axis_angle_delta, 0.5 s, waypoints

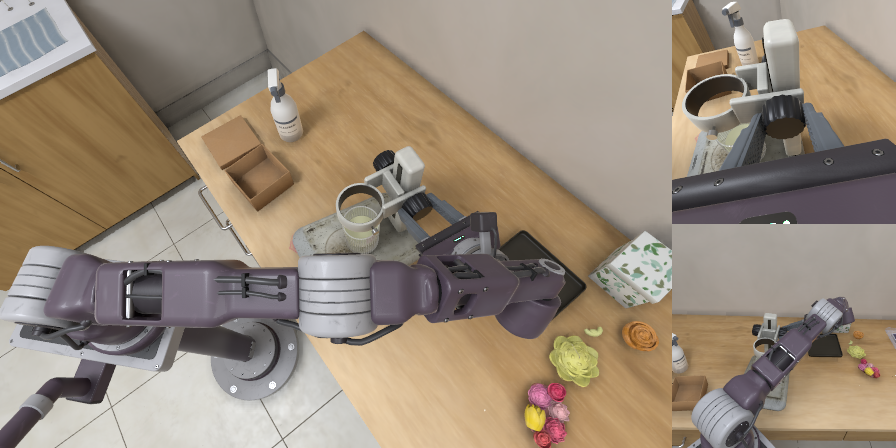R 535 251 197, -46 74 -49, 81 57 10, 48. Camera 479 -43 754, -14 40 -90, 98 15 -9

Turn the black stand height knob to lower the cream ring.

position: 0.0 0.2 0.0; rotation: -0.62 0.78 -0.01 7.4; gripper: 6.6
